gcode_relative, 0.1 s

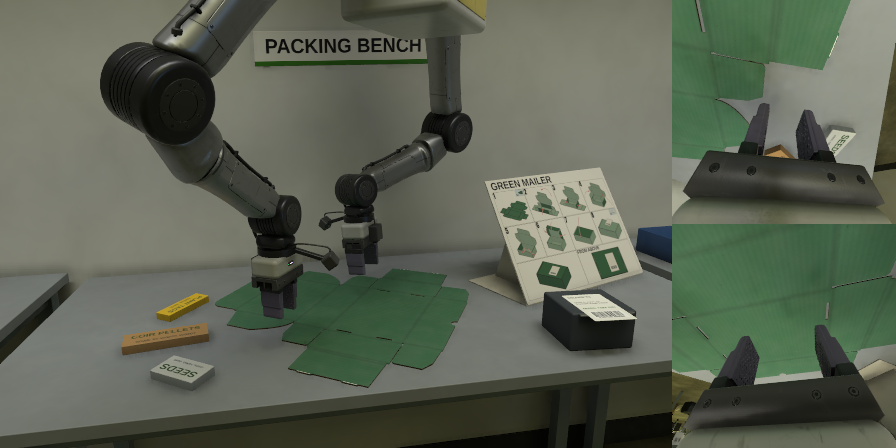R 152 -76 893, -9 -1 -100, 2 -100 0, 70. L 196 206 892, 0 0 -100, -4 100 0, 36. Base. Camera -283 891 1245, 45 -86 -24, -89 -46 -3

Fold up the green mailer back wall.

T1 G91 G1 X-0.3 Y-0.3 Z-17.7
T2 G91 G1 X0.4 Y0.1 Z-17.8
